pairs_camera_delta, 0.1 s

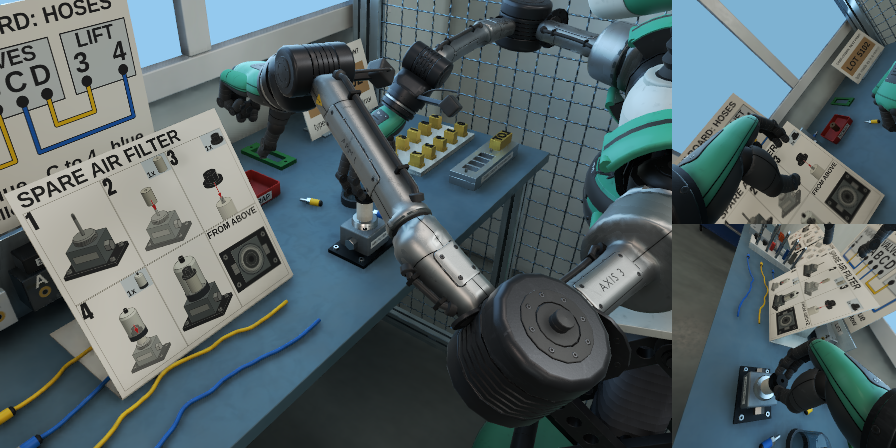R 53 -59 982, -1 82 57, -91 22 -35, 14, tips 14 33 123, 24 61 125, 5 63 125, -10 43 56, -22 42 51. L -108 -126 782, -30 59 75, 39 79 -46, 50, tips 15 -14 125, 23 -79 126, 6 -79 125, -10 -40 66, -21 -39 59. Base. Camera 627, -1 -83 -56

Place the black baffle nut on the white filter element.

R: position x=-1 y=+0 z=-1 rotation rx=+0.5 ry=+22.8 rz=+15.4 grip=-14 thumb thumb_x=+3 thumb_y=+18 thumb_z=-7 index index_x=-2 index_y=-9 index_z=-3 middle middle_x=+0 middle_y=-11 middle_z=-5 ring ring_x=+0 ring_y=+0 ring_z=+0 little little_x=+0 little_y=+0 little_z=+0 | L: position x=+0 y=+0 z=+0 grip=-1 thumb thumb_x=+0 thumb_y=+0 thumb_z=+0 index index_x=+0 index_y=+0 index_z=+0 middle middle_x=+0 middle_y=+1 middle_z=+0 ring ring_x=+0 ring_y=+0 ring_z=+0 little little_x=+0 little_y=+0 little_z=+0 | base forward=+0 left=+0 turn_left=+0.0
